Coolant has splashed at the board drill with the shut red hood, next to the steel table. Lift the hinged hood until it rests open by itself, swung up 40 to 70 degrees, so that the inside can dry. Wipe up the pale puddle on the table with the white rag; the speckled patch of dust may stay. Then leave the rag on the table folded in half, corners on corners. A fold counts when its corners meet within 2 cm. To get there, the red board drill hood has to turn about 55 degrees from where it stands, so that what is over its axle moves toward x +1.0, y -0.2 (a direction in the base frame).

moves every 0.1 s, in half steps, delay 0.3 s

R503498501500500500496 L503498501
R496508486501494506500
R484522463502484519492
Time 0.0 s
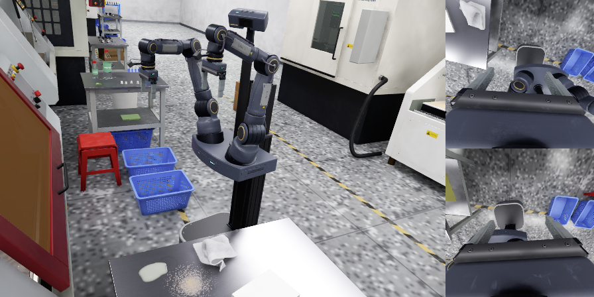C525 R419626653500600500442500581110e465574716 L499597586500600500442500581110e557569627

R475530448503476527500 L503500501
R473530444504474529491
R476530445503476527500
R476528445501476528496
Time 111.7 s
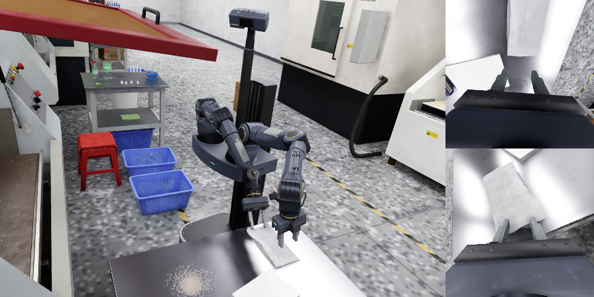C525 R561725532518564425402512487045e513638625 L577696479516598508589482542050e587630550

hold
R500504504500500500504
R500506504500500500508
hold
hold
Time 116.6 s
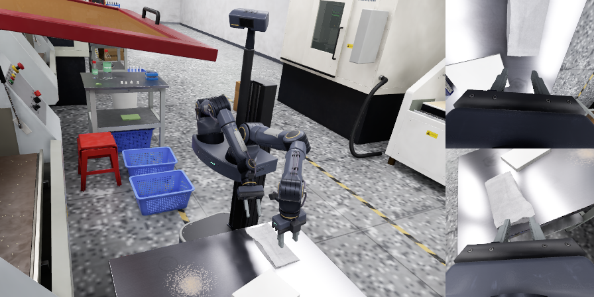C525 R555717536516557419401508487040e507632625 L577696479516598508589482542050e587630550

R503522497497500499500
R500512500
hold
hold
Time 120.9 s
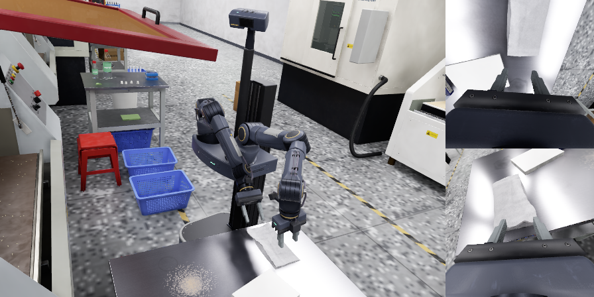C525 R555716535527560424404510473058e505627626 L577696479516598508589482542050e587630550

Re459530487
Re458534488
Re458538490
R499498503500500500500e461542491
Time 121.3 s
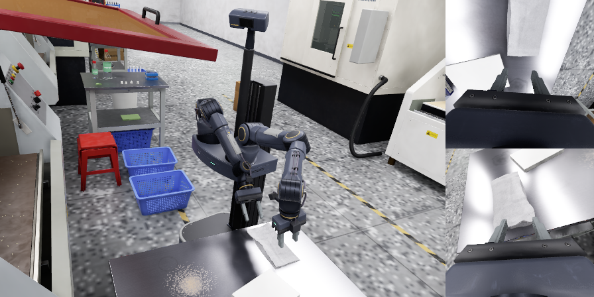C525 R555716535527561425404509474055e497631624 L577696479516598508589482542050e587630550

R492492506509498505500e475514498
R480484509520496511500e494478505
R474474511526496515500e497468508
R475474513529494516500
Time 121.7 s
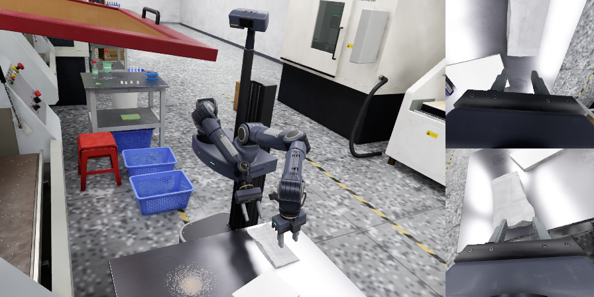C525 R555716535526562426404509474055e488637622 L577696479516598508589482542050e587630550

R473474514531492517497
R472476517531492517500
R472476517531492517500
R472474517531492517500
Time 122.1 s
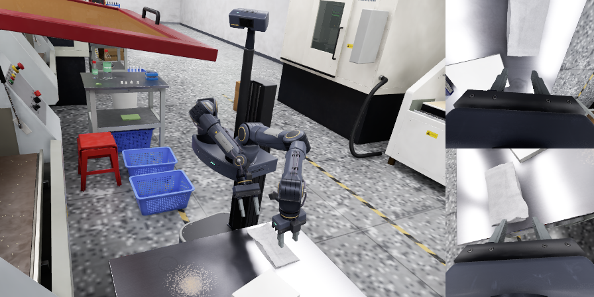C525 R549711537521578441404504472055e486633623 L577696479516598508589482542050e587630550

R478480514525494513500
R491490509
hold
R499498503
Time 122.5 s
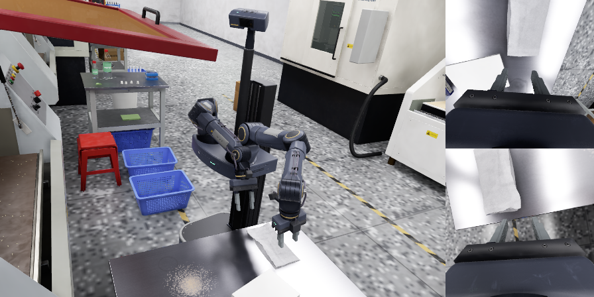C525 R543705540514591462406500467052e488635623 L577696479516598508589482542050e587630550

R499498503500500500500
hold
hold
hold
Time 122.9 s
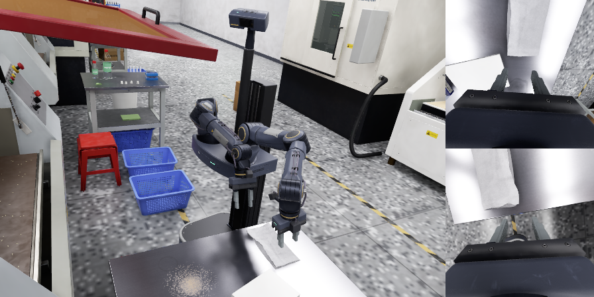C525 R542705540513593465406500466052e488635623 L577696479516598508589482542050e587630550

hold
hold
hold
hold
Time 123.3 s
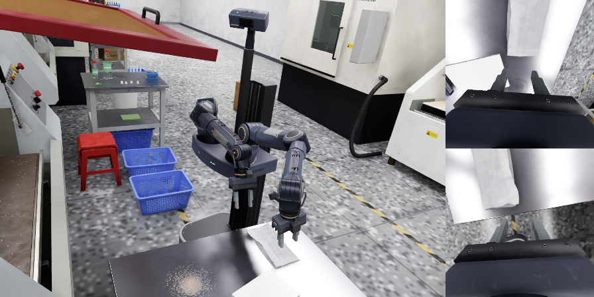C525 R542705540513593465406500466052e488635623 L577696479516598508589482542050e587630550

hold
hold
hold
hold
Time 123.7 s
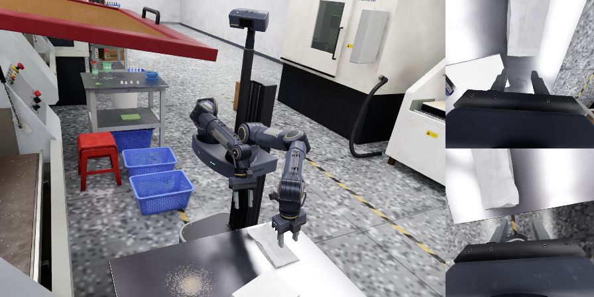C525 R542705540513593465406500466052e488635623 L577696479516598508589482542050e587630550

done
